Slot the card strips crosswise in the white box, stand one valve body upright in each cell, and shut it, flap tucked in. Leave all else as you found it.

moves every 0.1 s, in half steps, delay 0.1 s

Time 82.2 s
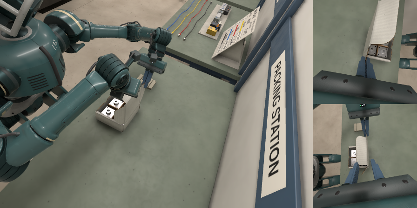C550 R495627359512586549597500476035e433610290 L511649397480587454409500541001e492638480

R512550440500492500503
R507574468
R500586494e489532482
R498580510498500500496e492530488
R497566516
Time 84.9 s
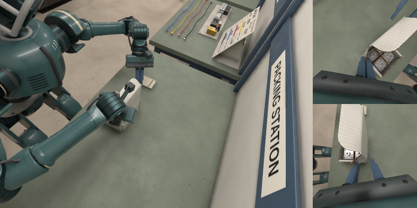C550 R491651357510587549598500480034e429623284 L505649398516586452405500468001e488636489

R493500518 L486496492500444500500
R495504520 L486498492500444500500
R497506520 L488498492498452500500
R499506520 L492496492498464500500
L496496494500480500500
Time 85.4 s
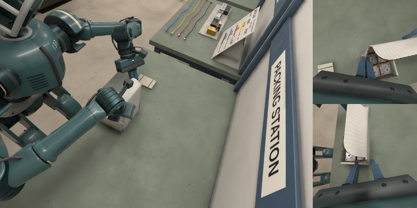C550 R490652361510587548598500480034e431622285 L502649396536587465431500428001e492633481

R500502506502502500500
hold
hold
L500498500498502500515
L498498500498502500512
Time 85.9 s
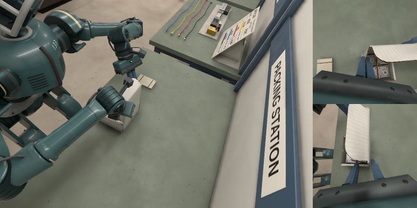C550 R490652363510587549598500479034e431623285 L502649395538587468435500424001e492632480

L498498500
hold
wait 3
L498500498
L496500496500504500500
L492500494500508500500
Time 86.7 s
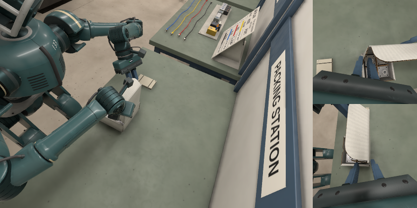C550 R490652363510587549598500479034e431623285 L501649395537586467434500425014e492632480

L490500492500512500503
R500500502 L488500490500516500500
R498500502 L488502490500524500505
R496500504500500498500 L488502494500534500500
R492500506500500496500 L486502498500542502504
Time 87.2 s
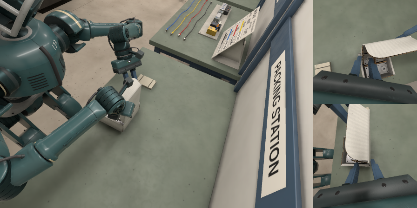C550 R490652363511587549598500480034e431623285 L499649394531586461421501439021e491633482

R488502506500500494500 L484504501500550502500
R484502507500500492500 L484506505500556500500
R482504509500500490500 L484508509498560500500
R480506511498500488500 L482510513498560502500
R476510513498498486500 L479514515500558502500
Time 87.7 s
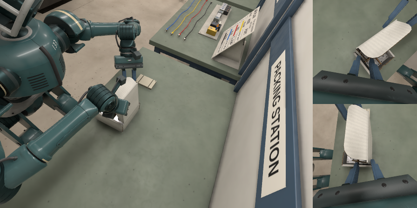C550 R486653365518586548597491479034e428623282 L495650396508587451401500483025e487637489

R474512513501498484500 L477518515500554500504
R474516513501498484500 L477520515500546500500
R474520513499498482500 L477522515500540500500
R474522513499498482500 L478524513500532500497
R476524511499498484500e482502487 L480526511500522500500
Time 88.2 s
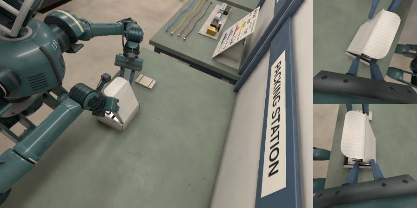C550 R479657368531582548595475481034e422625278 L489656400489587452403500523027e485641493

R478524511500496486500 L482524511498514502500
R478522511502494488509 L487520518
R482516511506490498500 L503512530500502500500
R486510512512488508517 L521502539502500500492
R486506512515486517500 L551502524504494500500
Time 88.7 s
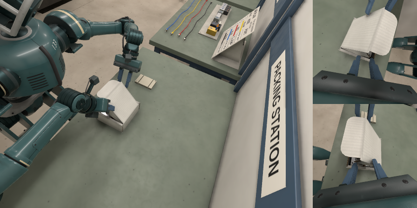C550 R474661371533578553594470486052e419628276 L489660406486587452404500528018e480642499

R486504512517486521507 L576504499506488498490
R486500508519488525500 L597508473508482498500
R486498506519490527507 L605512460510478498490e546496436
R486496504519492527500 L596514449508480498500e544496429
R486496506519496527505 L574516439506482496500
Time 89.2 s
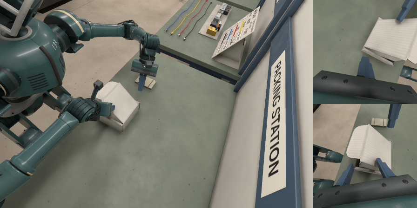C550 R471661373511572569599492492067e418634276 L512662400493590456401499514000e488642486

R488496508521500527500 L533522423
R490494508521502527505 L493526410502496498500
R490492508519504527500 L469530411
R492492508515504523500 L461530421
R494496506510502514500 L462526437
